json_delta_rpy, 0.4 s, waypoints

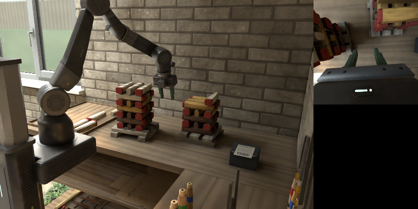R 515 -308 263, 30 0 -95, 4 -100 1, 47. Base. Camera -689 -893 625, 84 45 -29, 48 -88 1

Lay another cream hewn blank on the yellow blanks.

{"arm": {"position": {"x": -76.4, "y": 121.3, "z": -38.3}, "rotation": {"roll": 0.4, "pitch": 1.3, "yaw": 0.5}}, "base": {"forward": 0.1, "left": 0.1, "turn_left": 0.0}}
